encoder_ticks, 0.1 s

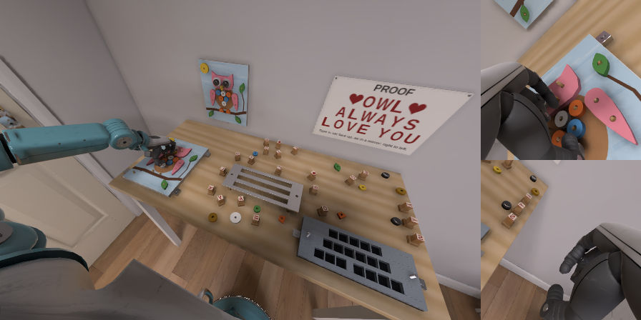R joints 82 122 -80 136 73 -47 34, 330 -473 166, 0 0 -100, 99 -17 0, 9, tips 18 29 106, 18 64 108, 7 43 74. L joints 54 88 -66 103 63 -35 32, 474 489 46, 0 0 -100, -100 -6 0, 24, tips 17 -20 107, 17 -74 108, 7 -44 73. Torso joints 264. Base. Head 23 46. Camera 160 31 520, 64 27 -72, 39 -92 0
2982,3434,1137,3595,2876,1509,2432,9,18,29,106,18,64,108,7,43,74,2661,3049,1292,3219,2769,1645,2412,24,17,-20,107,17,-74,108,7,-44,73,264,0,0,2048,2308,2570

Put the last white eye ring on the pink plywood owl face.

2982,3434,1137,3594,2877,1509,2431,9,18,30,106,18,65,108,7,43,74,2667,3071,1305,3302,2756,1617,2426,27,16,-18,107,17,-75,108,7,-43,74,264,0,0,2048,2307,2570
